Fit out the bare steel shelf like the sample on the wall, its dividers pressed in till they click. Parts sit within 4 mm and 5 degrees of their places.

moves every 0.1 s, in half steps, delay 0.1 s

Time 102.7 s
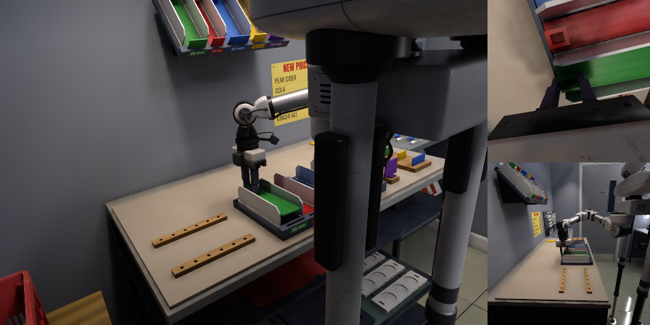C521 R495607471498600492556495417034e584534467

R502512501
R502504505
R500502504504500497500
R500506500510500494500
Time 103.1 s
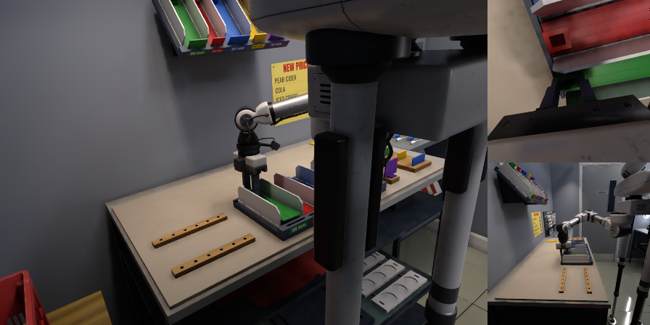C521 R495610472498600492556494417034e585536467

R498508499514500496500
R499508497510500499500
hold
hold
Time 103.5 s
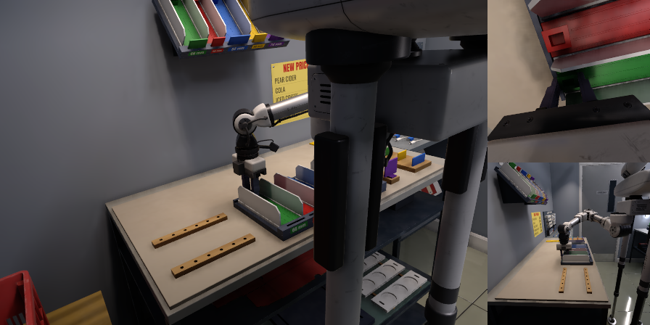C521 R495612471501600500555500417034e582533468

hold
R500502500500500500512
hold
hold
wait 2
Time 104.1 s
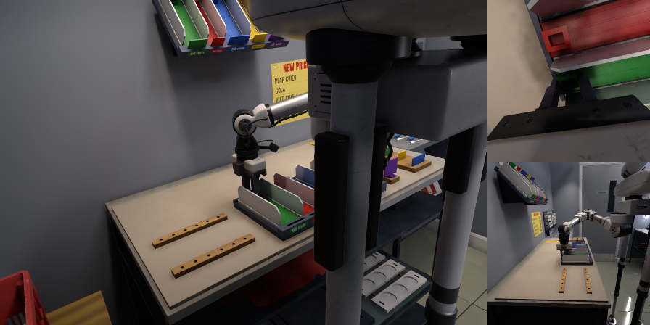C521 R495612471501600500555500417041e582533468

hold
hold
hold
R500470500
R500440500e507476490
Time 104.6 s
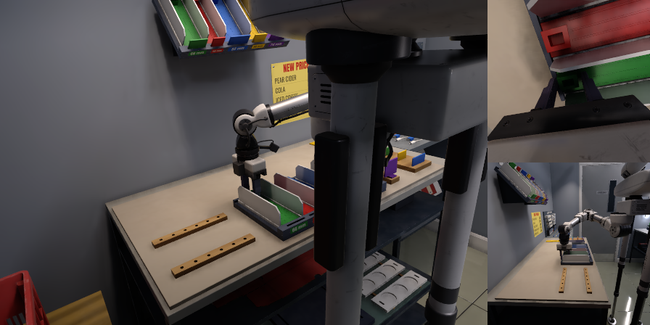C521 R495612471501600500555500417046e582533468

R500426500e508474489
R500434500e504472488
R500460500
R500486500
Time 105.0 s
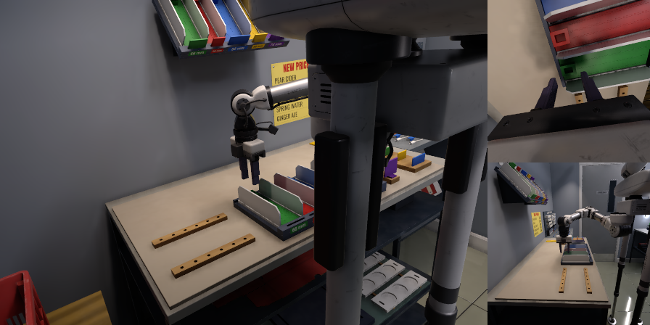C521 R495597471501600500555500417046e584527465

R500498500
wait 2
B499497500
B497493500
B495487500
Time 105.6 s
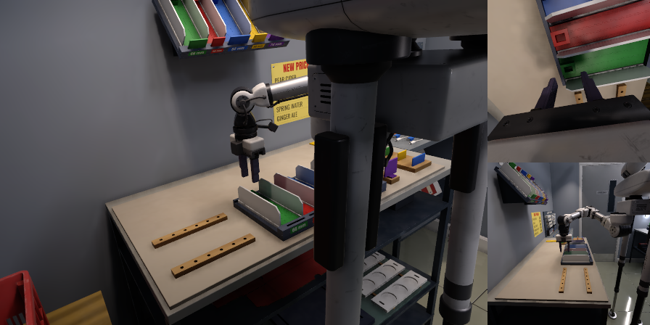C521 R495596471501600500555500417046e584527465

B493482500
B491477500
B489473499
B487469499
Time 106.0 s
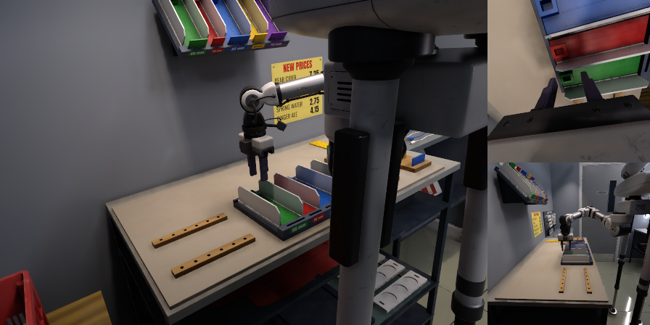C521 R503596473501600500555500417046e592527467

B486466499
B485463500
B484460500
B483458500
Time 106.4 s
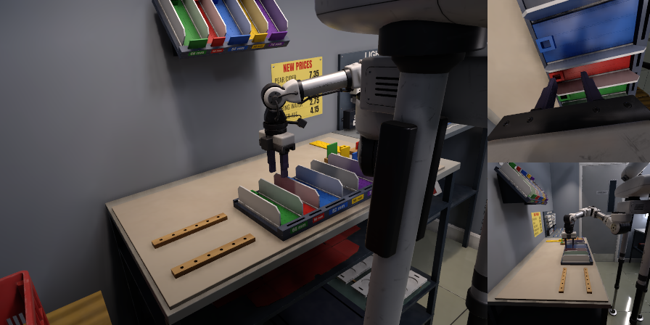C521 R518596476501600500555500417046e607527470

B482457499
B482457499
B483458499
B483459499
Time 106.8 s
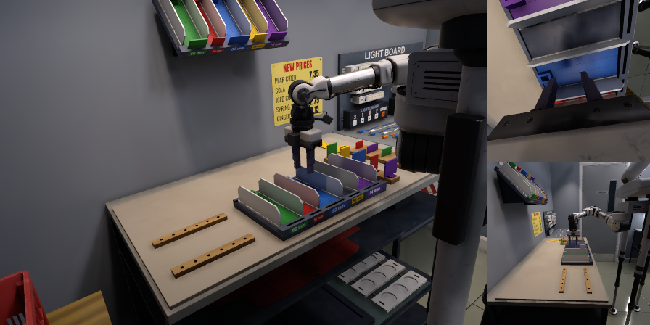C521 R538596480501600500555500416046e627527474

B484460499
B484461500
B486464500
B487468500
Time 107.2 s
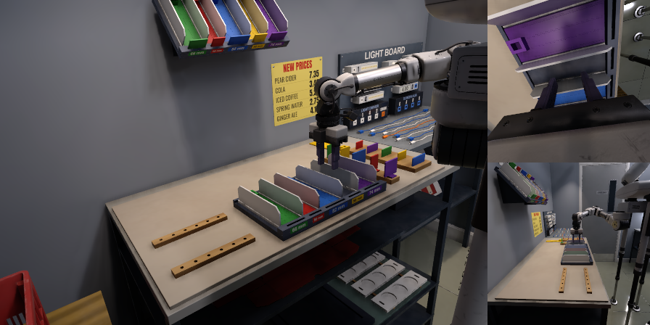C521 R557596484501600500555500416046e646527477

B488472499
B490476499
B492480500
B494485500
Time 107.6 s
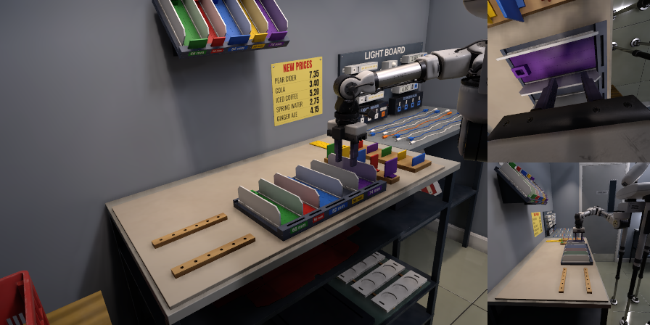C521 R571596486501600500555500416046e660527480

B496490500
hold
hold
hold
